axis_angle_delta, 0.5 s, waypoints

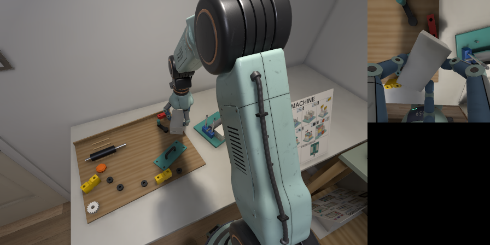R 453 -164 159, 2 1 -100, -69 -72 -2, 56, tips 0 -48 147, 26 16 145, -25 16 145. Base. Head -39 48. Camera 34 161 721, 52 -42 -74, -63 -78 0

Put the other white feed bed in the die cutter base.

position: -1.7 -13.2 3.9; rotation: 0.01 -0.01 -1.00 32.5; gripper: 4.1; thumb: 0.0 2.2 -0.4; index: 0.0 -1.4 -0.3; middle: 0.1 -1.5 -0.3
base: 0.0 0.0 0.0
head: 0.1 0.0
